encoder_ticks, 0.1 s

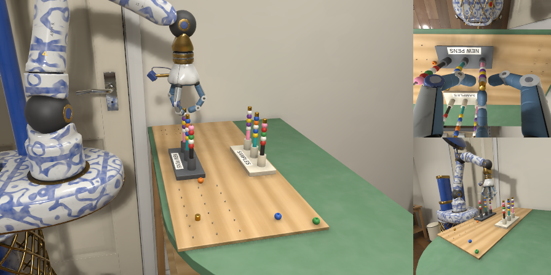R joints -71 10 -69 114 10 63 -63, 420 49 150, 0 -1 -100, 49 87 -1, 25, tips 0 -21 132, 18 10 132, -17 10 132. Torso joints 489. Base. Camera 275 -876 446, 21 90 -37, 97 -22 1
1242,2165,1265,3343,2166,2763,1333,25,0,-21,132,18,10,132,-17,10,132,489,0,0,2048

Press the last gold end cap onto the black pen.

1236,2156,1261,3337,2156,2772,1341,27,0,-22,132,19,11,132,-18,10,132,489,0,0,2048
